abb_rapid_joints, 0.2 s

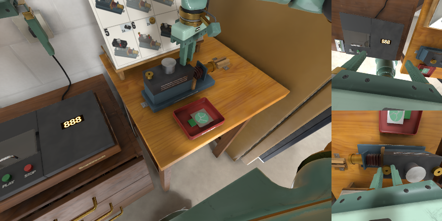R joints 118 52 -104 97 132 -105 58, 539 -291 137, 0 0 -100, -32 95 0, 23. L joints 120 23 -86 78 151 -130 105, 557 114 265, 0 0 -100, 0 -100 0, 110. Torso joints 230. Base. Camera 179 -33 454, 52 -26 -81, -45 -89 0
T_ROB_R: MoveAbsJ [118.0,51.7,-104.2,96.7,131.9,-104.7,58.1], vmax, fine, tool0;
T_ROB_R: g_MoveTo 22.9;
T_ROB_L: MoveAbsJ [120.4,22.6,-86.2,78.4,151.1,-130.1,105.0], vmax, fine, tool0;
T_ROB_L: g_MoveTo 110.0;
Set_torso [230.1];
Set_base [0.0,0.0,0.0];

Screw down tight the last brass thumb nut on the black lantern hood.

T_ROB_R: MoveAbsJ [122.5,51.1,-110.4,97.1,132.4,-100.1,83.6], vmax, fine, tool0;
T_ROB_R: g_MoveTo 0.0;
T_ROB_L: MoveAbsJ [120.5,22.6,-86.2,78.3,151.2,-130.1,105.0], vmax, fine, tool0;
